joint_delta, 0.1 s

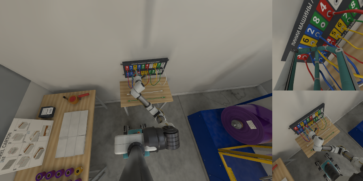R joints 26 10 -38 115 -14 -79 -142, 692 -62 285, 89 4 -45, -45 -2 -89, 2, tips 0 -9 199, 7 1 197, -7 1 196. Torso joints 432. Base. Camera 44 -10 1137, 44 -4 -89, -9 -100 0

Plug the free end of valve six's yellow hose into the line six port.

R505499501492503504501508t500500500i481493491m518493492 B500500500
